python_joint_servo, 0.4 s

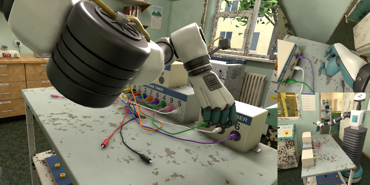R joints 3 57 91 29 -102 140, 355 -640 912, 34 -8 -94, -71 -68 -20, 11, tips 17 29 107, 18 65 108, 7 44 74, -10 40 66, -21 39 60. Torso joints 373. Base. Camera -153 -589 1109, 91 30 -27, 33 -94 8
arm.servo_j([0.057, 1.004, 1.590, 0.498, -1.776, 2.449])
arm.gripper.move(0.011)
arm.move_thumb(0.017, 0.029, 0.107)
arm.move_index(0.018, 0.065, 0.108)
arm.move_middle(0.007, 0.044, 0.074)
arm.move_ring(-0.010, 0.040, 0.066)
arm.move_little(-0.021, 0.039, 0.060)
torso.move(0.373)
base.move(0.000, 0.000, 0.000)

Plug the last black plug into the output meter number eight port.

arm.servo_j([0.061, 1.001, 1.578, 0.496, -1.771, 2.442])
arm.move_thumb(0.017, 0.028, 0.107)
arm.move_little(-0.021, 0.039, 0.059)
base.move(0.048, 0.096, -0.122)
